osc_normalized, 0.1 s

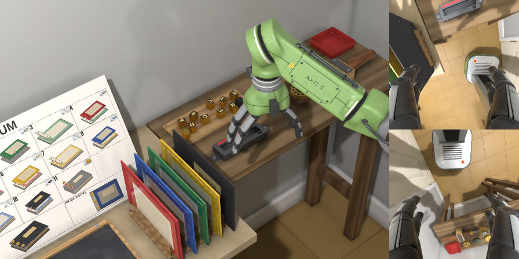R 321 14 240, 0 0 -100, 0 100 0, 126, tips 18 -74 147, 18 74 147, -18 74 147, -18 -74 147. L 327 420 207, 0 0 -100, 0 -100 0, 126, tips 18 74 147, 18 -74 147, -18 -74 147, -18 74 147. Base. Camera -611 829 1210, 70 -19 -69, -30 -95 -5

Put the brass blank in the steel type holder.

[-0.003, 0.000, 0.001, 0.000, 0.000, 0.000, -1.00, 0.000, 0.000, 0.000, 0.000, 0.000, 0.000, 0.000, 0.000, 0.000, 0.000, 0.000, 0.000, -0.003, 0.000, 0.001, 0.000, 0.000, 0.000, -1.00, 0.000, 0.000, 0.000, 0.000, 0.000, 0.000, 0.000, 0.000, 0.000, 0.000, 0.000, 0.000, 0.120, 0.041, -0.001]
